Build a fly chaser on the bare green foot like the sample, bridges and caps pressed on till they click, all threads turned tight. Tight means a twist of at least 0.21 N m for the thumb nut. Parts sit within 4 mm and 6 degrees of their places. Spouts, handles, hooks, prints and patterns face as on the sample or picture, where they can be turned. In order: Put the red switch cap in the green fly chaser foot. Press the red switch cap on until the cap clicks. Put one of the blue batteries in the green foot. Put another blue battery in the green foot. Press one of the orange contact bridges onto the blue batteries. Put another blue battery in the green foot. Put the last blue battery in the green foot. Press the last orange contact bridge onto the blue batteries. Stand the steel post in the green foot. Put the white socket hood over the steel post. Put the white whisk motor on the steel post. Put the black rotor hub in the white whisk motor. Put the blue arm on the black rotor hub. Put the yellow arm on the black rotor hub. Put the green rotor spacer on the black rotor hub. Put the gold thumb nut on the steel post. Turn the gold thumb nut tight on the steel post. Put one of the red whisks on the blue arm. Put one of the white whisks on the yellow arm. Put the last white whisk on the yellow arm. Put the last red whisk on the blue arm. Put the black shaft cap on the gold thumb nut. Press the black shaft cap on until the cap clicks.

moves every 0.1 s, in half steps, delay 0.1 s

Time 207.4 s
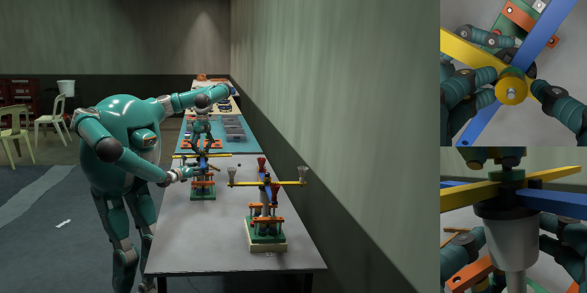C516 R482637631567500574574500433042t500469645i512528646m488528647e402590546 L482616634500600499577500564031t500525646i512477647m488476646e507557705

hold
hold
hold
L500498500t500495500i500506500m500505500
L500496500500508500500
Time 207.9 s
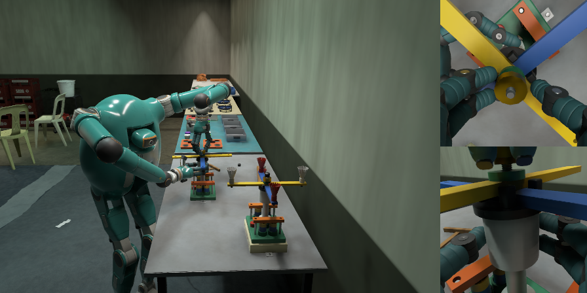C516 R482637631567500574574500433042t500469645i512528646m488528647e402590546 L483616634500600499564500577031t500524646i512477647m488476646e506556705

L500498500500546500500t500495500i500506500e498496498
L500500500502586500500t500495500i500501499m500501500
L500500500502604500500t500497499i500503499m500502500
R500500500 L500500498502610498500t500493497i500507497m500505498
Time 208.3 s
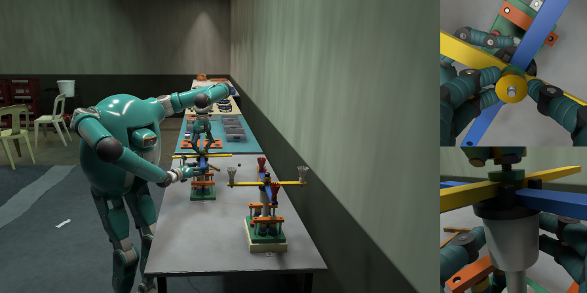C516 R482637631567500574574500433042t500469645i512528646m488528647e402590546 L483616634500600500590500543023t500520646i512480647m488480647e506556705

L500500498500610498500t500488495i500511497m500509497
Rt500514496i500489498m500489497 L500500500500610500500t500487495m500510497
L500500500502610500500t500489496i500509498m500508498
L500500498502610498500t500491497i500507498m500506498e501506496
